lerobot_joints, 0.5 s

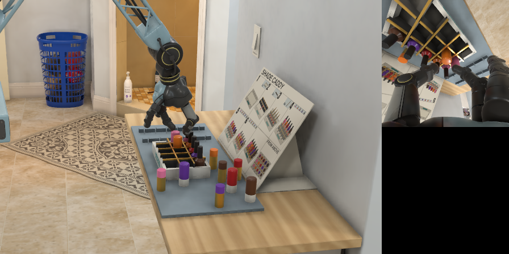R joints 48 36 43 118 -19 23 -121, 678 -68 122, 25 23 -94, -57 82 5, 31, tips 0 -29 176, 30 103 173, 0 26 178, -30 103 173. Torso joints 547. Camera 105 -1649 738, 34 88 -34, 94 -35 4
{"j1.pos": 48.0, "j2.pos": 36.0, "j3.pos": 42.9, "j4.pos": 118.5, "j5.pos": -18.5, "j6.pos": 22.6, "j7.pos": -121.3, "grip.pos": 20, "thumb_x.pos": 0.0, "thumb_y.pos": -28.5, "thumb_z.pos": 175.6, "index_x.pos": 30.3, "index_y.pos": 103.0, "index_z.pos": 172.7, "middle_x.pos": 0.0, "middle_y.pos": 25.8, "middle_z.pos": 177.8, "ring_x.pos": -30.3, "ring_y.pos": 103.0, "ring_z.pos": 172.8, "t1.pos": 547.3}

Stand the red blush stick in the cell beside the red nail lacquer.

{"j1.pos": 55.5, "j2.pos": 37.4, "j3.pos": 43.4, "j4.pos": 109.9, "j5.pos": -15.4, "j6.pos": 30.5, "j7.pos": -125.9, "grip.pos": 24, "thumb_x.pos": 0.0, "thumb_y.pos": -30.2, "thumb_z.pos": 175.5, "index_x.pos": 30.3, "index_y.pos": 123.4, "index_z.pos": 157.7, "middle_x.pos": 0.0, "middle_y.pos": 28.5, "middle_z.pos": 177.8, "ring_x.pos": -30.3, "ring_y.pos": 123.8, "ring_z.pos": 158.2, "t1.pos": 547.1}
